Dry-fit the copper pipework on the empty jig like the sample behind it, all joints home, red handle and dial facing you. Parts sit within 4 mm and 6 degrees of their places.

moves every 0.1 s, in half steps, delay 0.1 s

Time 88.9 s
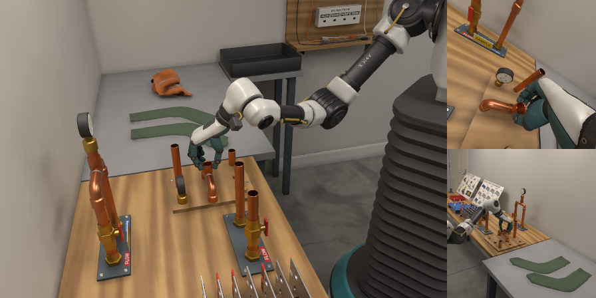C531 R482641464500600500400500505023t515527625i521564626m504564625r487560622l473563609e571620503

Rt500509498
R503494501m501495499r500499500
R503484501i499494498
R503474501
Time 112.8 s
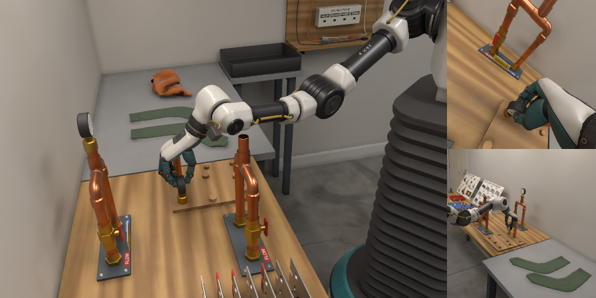C531 R465641446500600500402500479018t515529624i521561626m504562625r487557622l472559609e561603485

R503494501t501509498i500494499m500497500r500498499l500499500
R503484501t500508498i499494498m500496499r501497499
R503472501
R504462500r500499500
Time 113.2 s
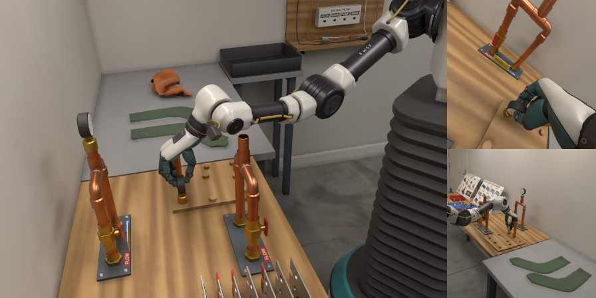C531 R465640446500600501402500479016t515530624i521561625m504561625r487556621l472558609e561602485

R504464500
R504474498
R502486499
hold
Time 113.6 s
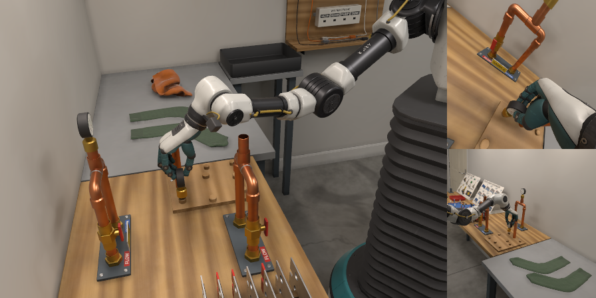C531 R465635446500600500402500479016t515530624i520561625m504561625r487556622l472558609e561601485

hold
R506480499
R509462496
R521432487
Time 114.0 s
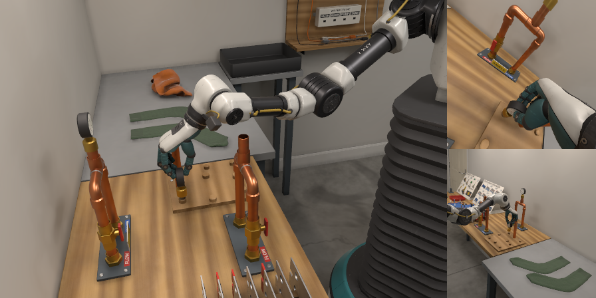C531 R465633446500600500402500479016t515530624i520561625m504561625r487556622l472558609e560601485

R532410478
R544394466503498501500
R553390460
R561392454
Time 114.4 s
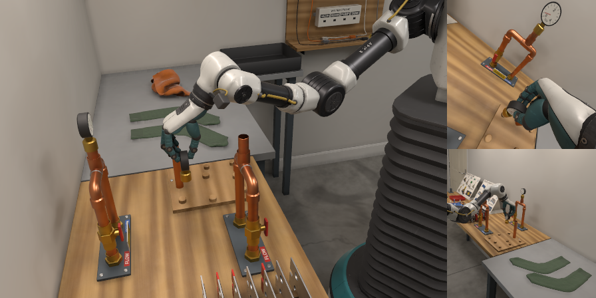C531 R471617441500600501402500478016t515530624i520561625m504561625r487556622l472558609e561599482

R562392452502498499500
R566398450504496498500
R565400448
R569400447504498500500
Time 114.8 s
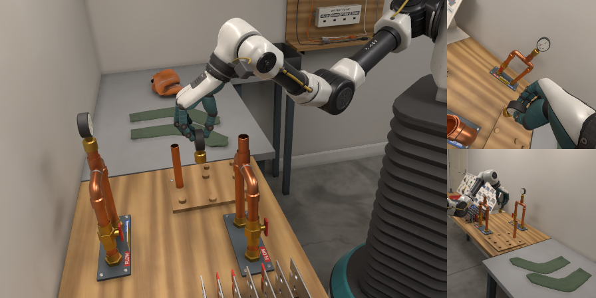C531 R482598432500600503403500477016t515530624i520561625m504561625r487556622l472558609e563594472

R570402446503498501500
R572406445503498501500
R570414446502498499500
R564428451t499509498i500494499
